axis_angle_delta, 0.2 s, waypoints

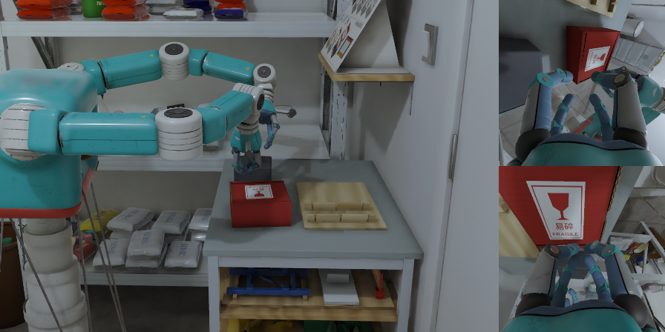R 537 -24 127, 2 34 -94, -67 70 24, 14, tips 0 -14 123, 14 0 123, 0 14 123, -14 0 123. L 596 107 161, -15 -66 -74, 75 -56 35, 41, tips 0 27 123, 27 0 123, 0 -27 124, -26 0 123. Base. Camera 369 -1468 608, 12 94 -31, 99 -12 0

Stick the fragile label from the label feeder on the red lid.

right position: -2.0 -3.2 1.5; rotation: 0.45 0.37 -0.81 0.1; gripper: 2.3; thumb: 0.0 -0.5 0.0; index: 0.5 0.0 0.0; middle: 0.0 0.5 0.0; ring: -0.5 0.0 0.0
left position: 0.0 -0.1 0.1; thumb: 0.0 -0.1 0.0; index: 0.0 0.0 0.0; middle: 0.0 0.0 0.0; ring: 0.0 0.0 0.0
base: 0.0 0.0 0.0
